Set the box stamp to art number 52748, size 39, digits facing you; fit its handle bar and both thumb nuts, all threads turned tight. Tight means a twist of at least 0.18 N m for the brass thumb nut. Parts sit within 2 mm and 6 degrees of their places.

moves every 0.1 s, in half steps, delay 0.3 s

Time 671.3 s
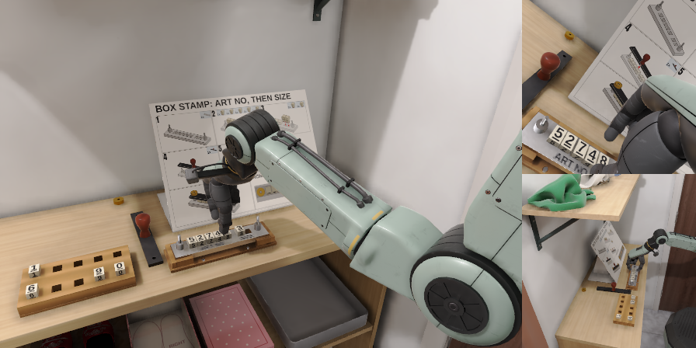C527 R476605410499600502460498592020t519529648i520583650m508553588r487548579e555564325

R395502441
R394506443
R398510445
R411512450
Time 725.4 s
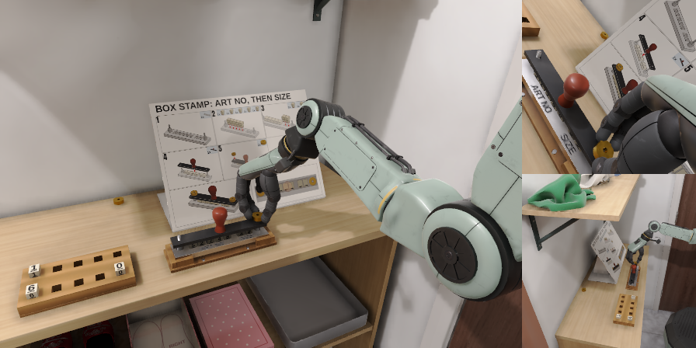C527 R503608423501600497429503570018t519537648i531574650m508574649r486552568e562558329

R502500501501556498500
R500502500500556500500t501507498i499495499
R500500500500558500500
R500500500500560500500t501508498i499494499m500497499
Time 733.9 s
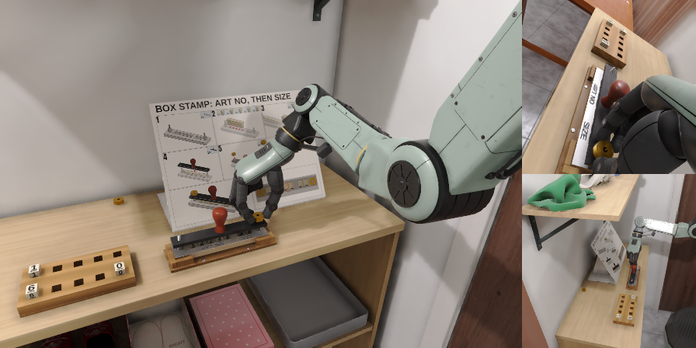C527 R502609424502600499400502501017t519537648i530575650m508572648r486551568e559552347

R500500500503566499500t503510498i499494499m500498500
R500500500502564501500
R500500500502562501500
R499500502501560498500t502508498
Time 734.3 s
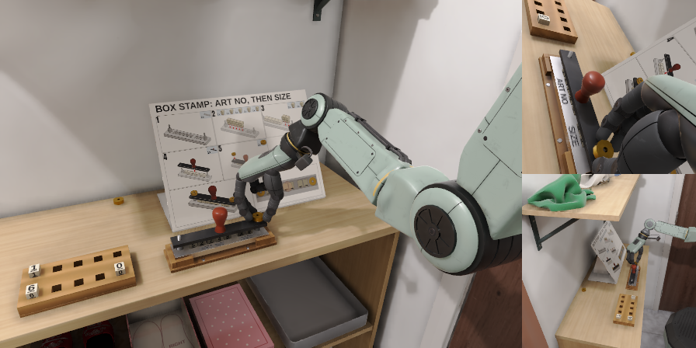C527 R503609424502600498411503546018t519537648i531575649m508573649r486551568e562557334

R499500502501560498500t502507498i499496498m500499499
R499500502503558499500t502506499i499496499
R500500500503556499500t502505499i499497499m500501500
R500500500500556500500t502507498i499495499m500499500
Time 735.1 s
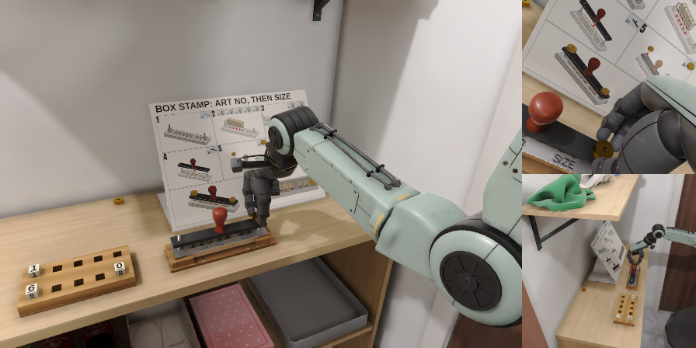C527 R503609423500600497481503598018t519537648i531575650m508573649r486551568e561558325

R499502502498566499500i499494499
R499500502499570497500t502510498
R500500500498570499500
R502502501498570499500
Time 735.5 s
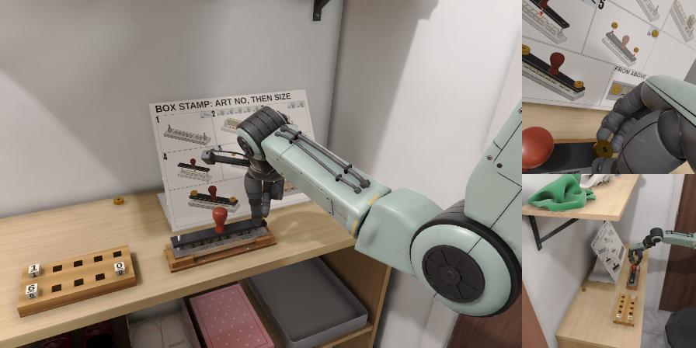C527 R503609423499600498535502594018t519536648i531574650m508572648r486551568e554556330

R502502501498570499500t503508498i499496498m500499500
R502502501498564499500t503507499i499496499m500501501
R500502500498552499500t503506499i499497499
R500500500498536499500r500500501
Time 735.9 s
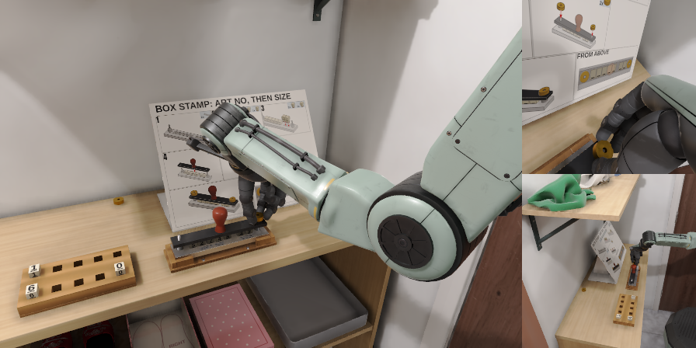C527 R503609423498600499574502568018t519536649i531574650m508572648r486551568e543552339

R502500501498518499500t502506499r500499502
R502502501t502505499i500497499
Rt502504499i500498499m500501500r500499503
hold
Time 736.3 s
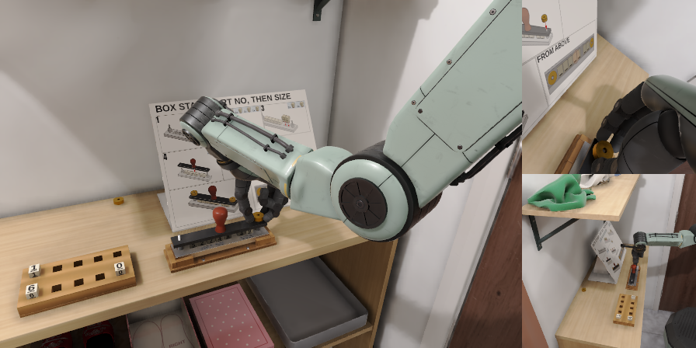C527 R503609423498600500592502538019t519536649i530574650m508572649r486551569e537548346

R502502501497498501500t501503500i500499500r500500501
R502500501498494499500t500501500m500499500r500500499
R502500501500490500500t500499500i500501500m500499500r500500498
R500500500500486500500m500501500
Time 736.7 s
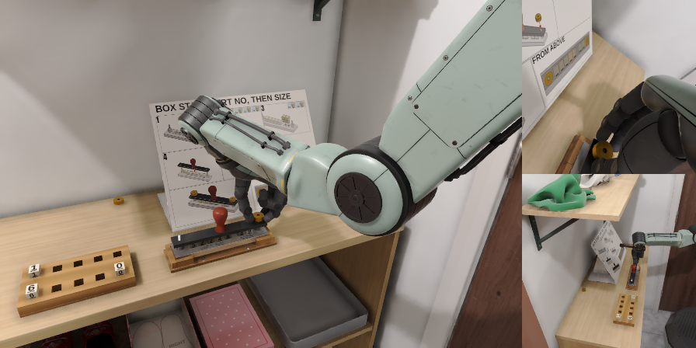C527 R503609423498600499592502538020t519535649i531574650m508573649r486550571e537547346

R500500500500478500500t500499500i500502500
R500500500500464500500t500499500m500502500
R500500500500450500500t500496500i500504500m500504500
R500500500502440501500m500504500
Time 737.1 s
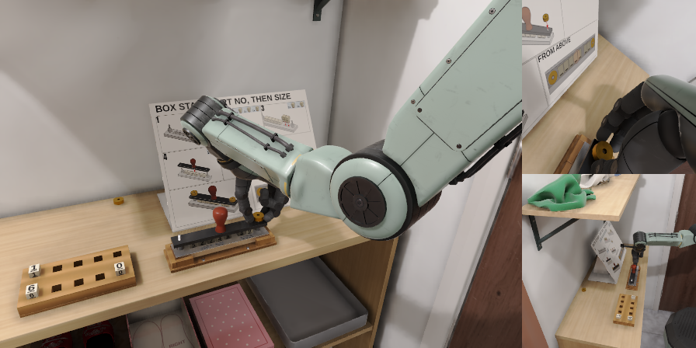C527 R503609423498600499587502549022t519534649i531575650m508574649r486550569e539549344

R502500501502434501500t500498500i500503500m500504500r500499503
R502500501502430501500t500501499m500503500r500499506
R500500500502430501500r500499507
R498500499501432503500t500501500r500499507
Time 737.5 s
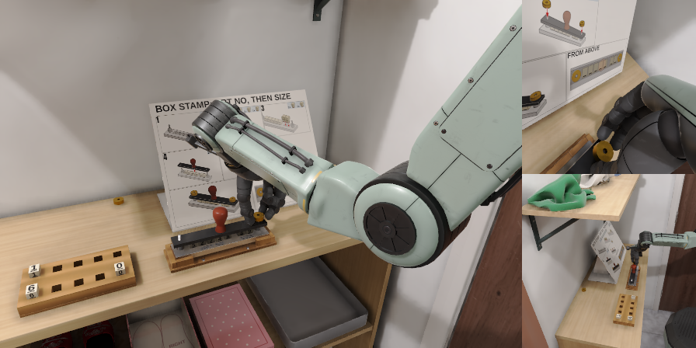C527 R503609423499600498558502581029t519530649i531579650m508578649r486550570e548554335

R499500502501434503500
R499500502502436501500
R500500500502438501500m500501501r500500501
R500500500499440502500
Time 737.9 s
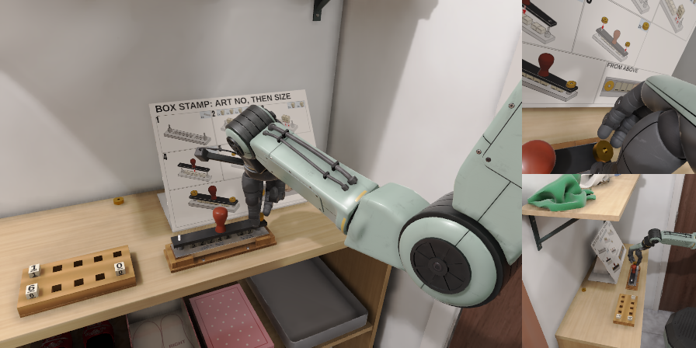C527 R503609424500600497516503599029t519531649i531580650m508580649r487548578e558557327

R499498502499442502500
R499498502501444503500
R500500500501444503500
R500500500499444502500
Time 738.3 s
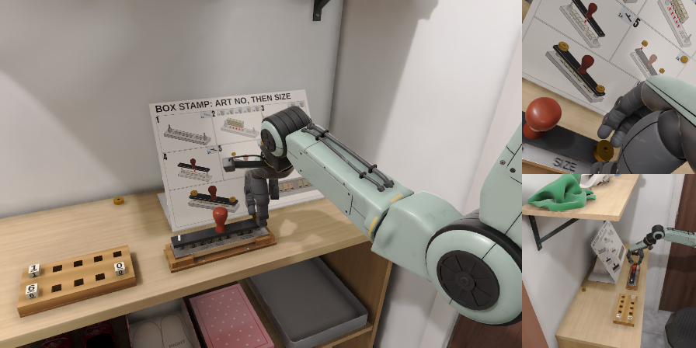C527 R503609424502600498464503593030t519531649i531580650m508581650r487548579e562558325

R500500500500444500500
R499500502500442500500
R498500499499438502500
R500500500499434502500
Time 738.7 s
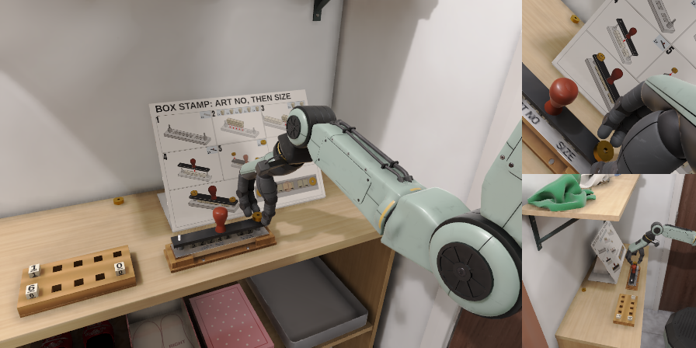C527 R503609424502600499432502573030t519531649i531580650m508581650r487548579e562558329

R500500500498432499500
R499500502498432499500
R498500499498430499500
R498500499498430499500
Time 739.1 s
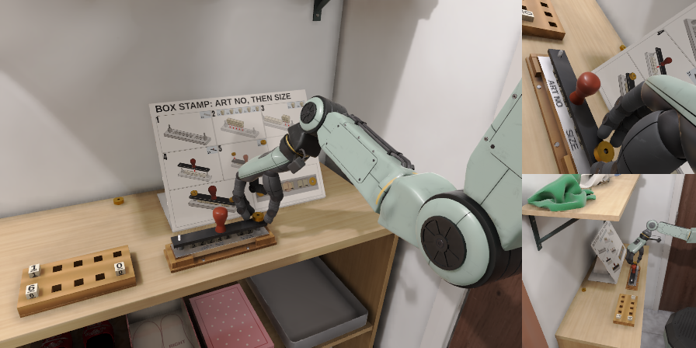C527 R503609423502600500406502533030t519531649i531580650m508581650r487548579e561555339

R500498500498430499500
R500498500498430499500
R500500500498430499500
R500500500498430499500
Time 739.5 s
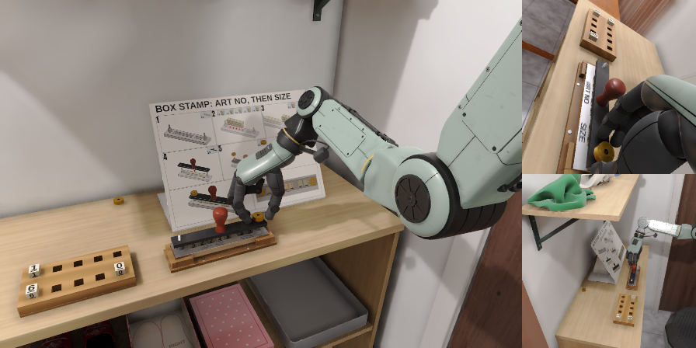C527 R502609423502600501402502480030t519531649i531580650m508581650r487548579e556549354

R500498500498430499500
R501498498498430499500
R501500498499430497500
R498500499499430497500
